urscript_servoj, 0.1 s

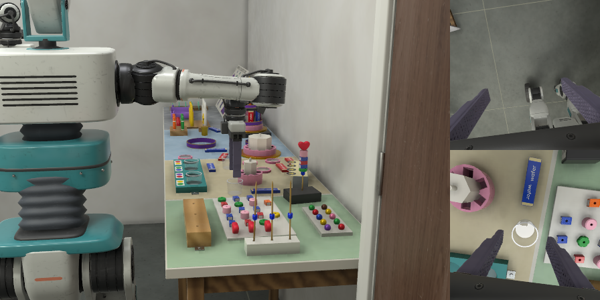R joints 103 102 -112 113 -96 83 -78, 303 -508 82, 0 0 -100, -100 1 0, 76. L joints 120 41 -95 105 -64 99 -115, 406 172 312, 0 0 -100, 0 -100 0, 128. Torso joints 371. Base. Camera -1308 -262 556, 96 -13 -24, -13 -99 0
servoj([1.8048, 1.7793, -1.9482, 1.9694, -1.6757, 1.4510, -1.3538]) # right
rq_move(103) # right
servoj([2.0922, 0.7232, -1.6520, 1.8347, -1.1230, 1.7222, -2.0092]) # left
rq_move(0) # left
set_torso([0.371])
set_base([0.000, 0.000, 0.0000])

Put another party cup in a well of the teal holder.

servoj([1.7888, 1.7729, -1.9658, 1.9626, -1.6836, 1.4181, -1.3520]) # right
servoj([2.0919, 0.7225, -1.6521, 1.8338, -1.1230, 1.7223, -2.0094]) # left
